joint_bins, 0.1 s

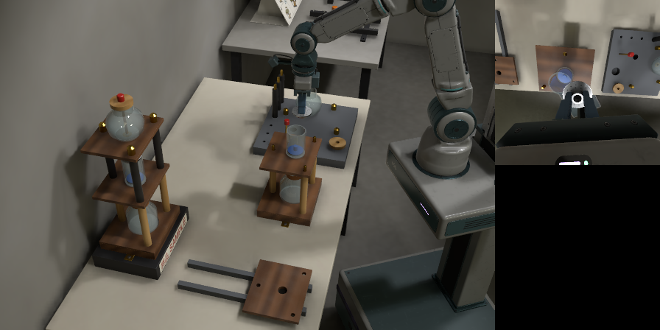R joints 16 11 -13 113 3 56 -8, 435 -191 307, 0 0 -100, -37 -93 0, 21. Torso joints 533. Base. Camera 944 1205 1325, -18 -75 -64, -97 25 -2

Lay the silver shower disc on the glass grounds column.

125 131 130 128 128 125 133 34 128 128 128 128
